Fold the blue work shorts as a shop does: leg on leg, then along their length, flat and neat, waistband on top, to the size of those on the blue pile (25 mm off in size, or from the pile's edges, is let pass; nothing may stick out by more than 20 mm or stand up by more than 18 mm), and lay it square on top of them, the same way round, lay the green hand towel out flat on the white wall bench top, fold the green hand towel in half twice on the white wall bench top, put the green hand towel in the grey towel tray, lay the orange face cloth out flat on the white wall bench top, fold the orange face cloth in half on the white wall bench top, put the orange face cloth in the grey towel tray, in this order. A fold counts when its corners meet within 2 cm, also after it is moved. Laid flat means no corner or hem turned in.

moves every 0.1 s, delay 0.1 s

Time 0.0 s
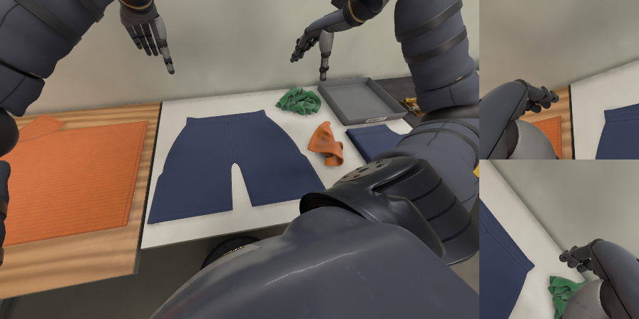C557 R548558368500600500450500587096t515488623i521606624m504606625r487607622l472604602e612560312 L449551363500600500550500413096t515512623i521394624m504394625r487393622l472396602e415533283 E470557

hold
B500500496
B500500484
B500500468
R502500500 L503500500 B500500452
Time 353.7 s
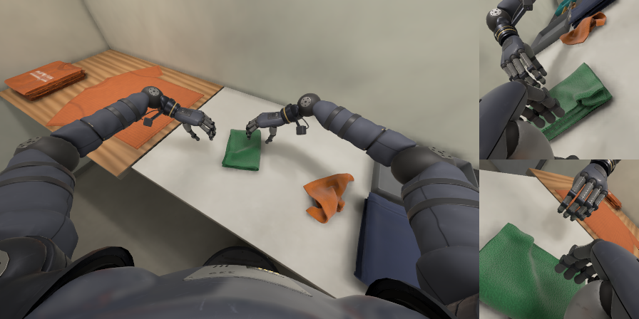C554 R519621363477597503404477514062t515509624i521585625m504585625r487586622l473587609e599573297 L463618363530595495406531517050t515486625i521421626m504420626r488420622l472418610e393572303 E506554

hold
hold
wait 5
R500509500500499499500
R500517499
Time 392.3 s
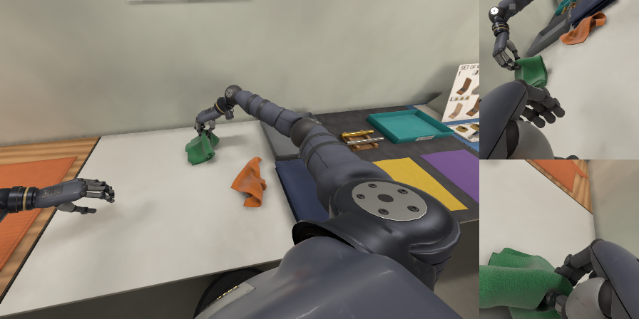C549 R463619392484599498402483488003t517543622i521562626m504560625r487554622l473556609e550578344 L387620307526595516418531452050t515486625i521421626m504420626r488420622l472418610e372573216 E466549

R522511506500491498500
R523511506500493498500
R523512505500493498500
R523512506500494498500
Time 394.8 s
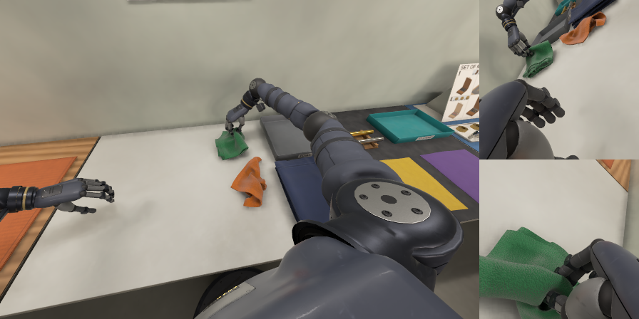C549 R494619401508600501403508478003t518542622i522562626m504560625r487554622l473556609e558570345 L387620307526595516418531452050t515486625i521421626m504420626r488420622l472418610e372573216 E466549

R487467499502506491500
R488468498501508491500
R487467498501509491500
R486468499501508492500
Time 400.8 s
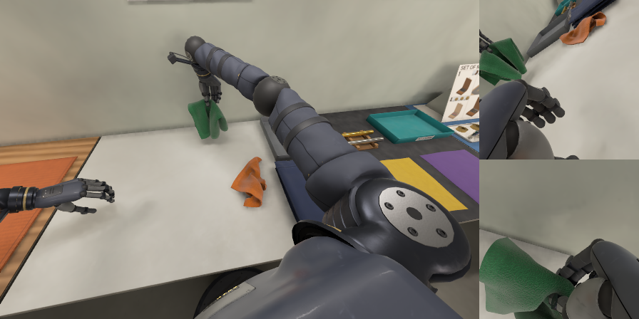C549 R465591412497597475518526595004t514542622i519561626m503560625r487555622l473556609e520549345 L387620307526595516418531452050t515486625i521421626m504420626r488420622l472418610e372573216 E466549

hold
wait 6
R499510497502501500500
R498520493504502499500e513510504
R497524489504502499500
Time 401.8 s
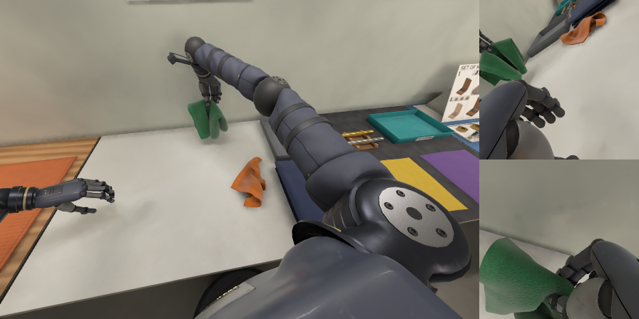C549 R464594412497597477519524595004t514542622i519561626m503560625r487555622l473556609e523551346 L387620307526595516418531452050t515486625i521421626m504420626r488420622l472418610e372573216 E466549

R495520486505502499500
R493517482505502499500
R491512478505502499500
R491508477504502499500
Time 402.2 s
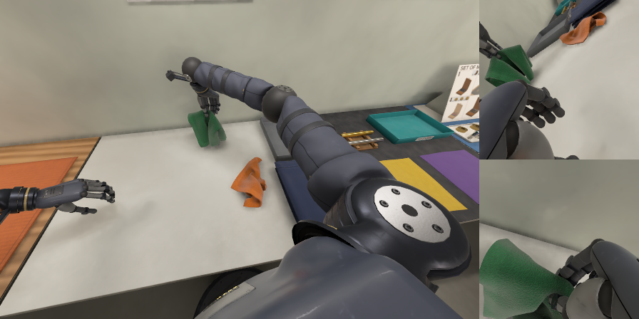C549 R462603405498599484522516596004t514542622i519561626m503561625r487555622l473556609e527557347 L387621307526595516418531452050t515486625i521421626m504420626r488420622l472418610e372574216 E466549

R491505476504501499500
R490504476504501499500
R490504476503501499500e499500500
R490504475503501499500
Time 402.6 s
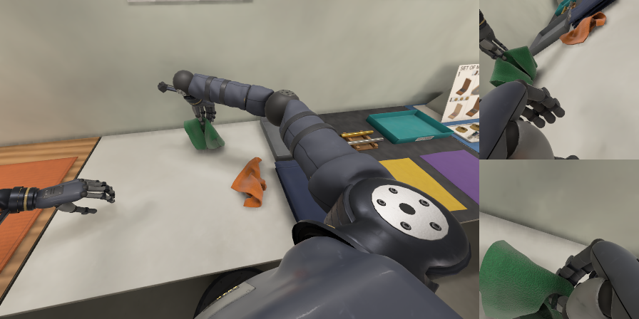C549 R457606395499600490524510597004t514542622i519561626m503561625r487555622l473556609e528558347 L387621307526595516418531452050t515486625i521421626m504420626r488420622l472418610e372574216 E466549

R490504475503501499500
R490506476503501499500
R490506477503501499500
R491507476502500499500
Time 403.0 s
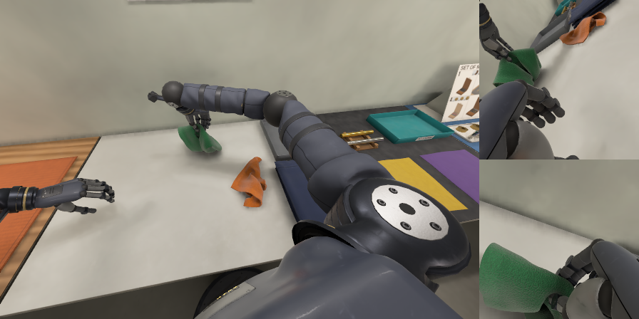C549 R453608385500600495525504597004t514542622i519561626m503561626r487555622l473556609e526559346 L387620307526595516418531452050t515486625i521421626m504420626r488420622l472418610e372573216 E466549

R491507476502500499500
R491508476503500499500
R491508477503500499500
R491508477503500499500e490503497
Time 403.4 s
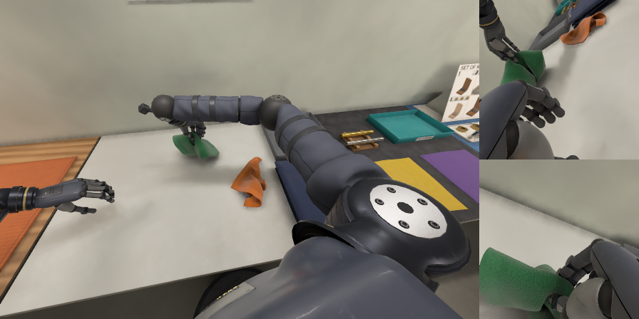C549 R449611375501600500525500597004t514542622i519561626m503561626r487555622l473556609e523562345 L387620307526595516418531452050t515486625i521421626m504420626r488420622l472418610e372573216 E466549

R490508477503500499500e490501497
R490509477
R491508478502500499500
R495505487
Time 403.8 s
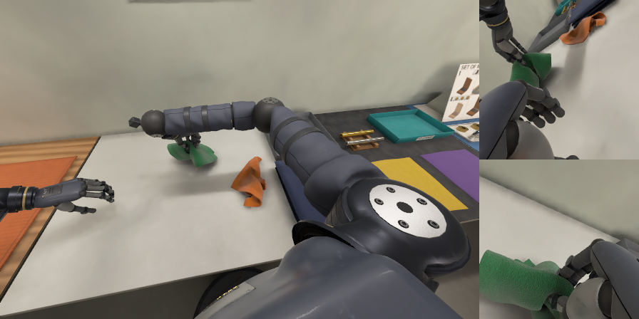C549 R445614365502600503525496597004t514542622i519561626m503561626r487555622l473556609e518563344 L387620307526595516418531452050t515486625i521421626m504420626r488420622l472418610e372573216 E466549

hold
R501500500
hold
hold
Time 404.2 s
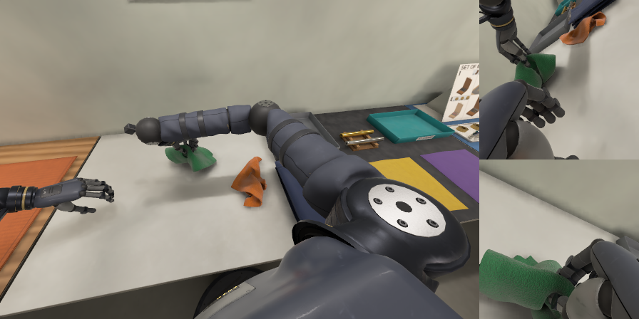C549 R444615363503600504525495597004t514542622i519561626m503561626r487555622l473556609e517563343 L387620307526595516418531452050t515486625i521421626m504420626r488420622l472418610e372573216 E466549

hold
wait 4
R500501498501500500500
R500505490501498500500
R500509481501495500500
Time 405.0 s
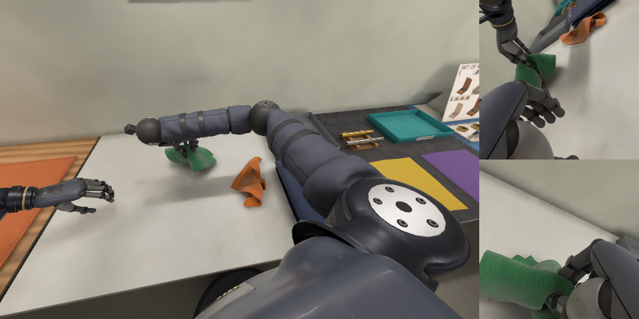C549 R444616361503600505523494597004t514542622i519561626m503561626r487555622l473556609e517564343 L387620307526595516418531452050t515486625i521421626m504420626r488420622l472418610e372573216 E466549

R500510478502495500500
R501510477502495500500
R502511476501494500500
R503512477501493500500
